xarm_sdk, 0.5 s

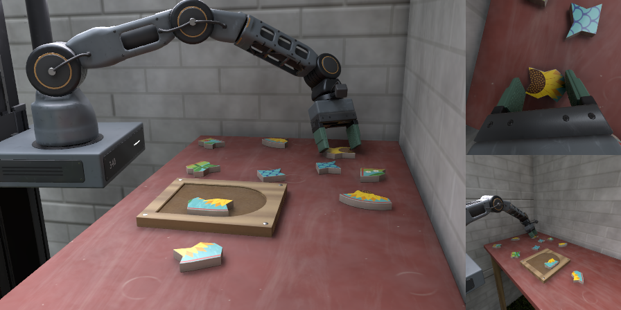R 689 73 888, 20 -50 -84, -93 -37 0, 71. Camera 563 -967 1176, -12 95 -29, 99 11 -3
arm.set_servo_cartesian([688.8, 72.6, 888.2, 179.7, -32.6, -68.0])
arm.set_gripper_position(647)

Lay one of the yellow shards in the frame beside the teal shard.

arm.set_servo_cartesian([664.4, 41.7, 926.1, 179.8, -32.6, -68.9])
arm.set_gripper_position(556)
